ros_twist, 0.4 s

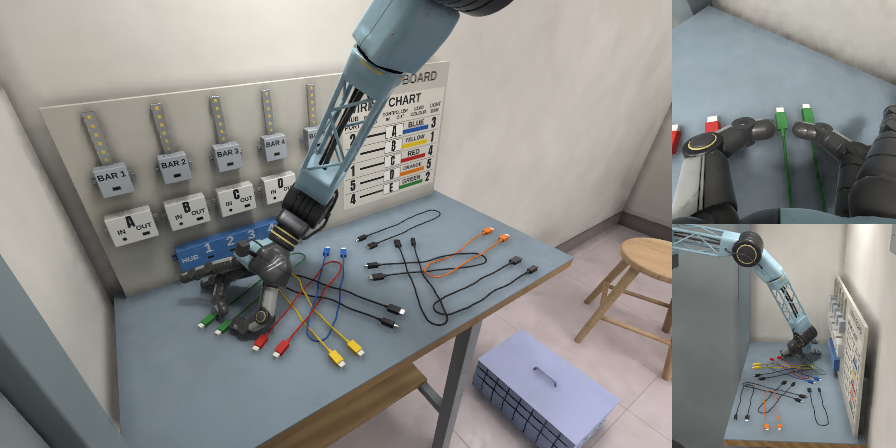R 658 481 14, -34 70 -63, 83 54 15, 20, tips 0 -23 158, 30 125 157, 0 20 160, -30 124 157. Camera 146 392 505, 83 -22 -51, -27 -96 -3

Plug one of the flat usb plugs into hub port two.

twist: {linear: {x: 0.001, y: 0.001, z: -0.004}, angular: {x: 0.00, y: 0.00, z: 0.00}}
gripper: {position: 0.020}
thumb: {thumb_x: 0.000, thumb_y: 0.000, thumb_z: 0.000}
index: {index_x: 0.000, index_y: 0.000, index_z: 0.000}
middle: {middle_x: 0.000, middle_y: 0.000, middle_z: 0.000}
ring: {ring_x: 0.000, ring_y: 0.000, ring_z: 0.000}
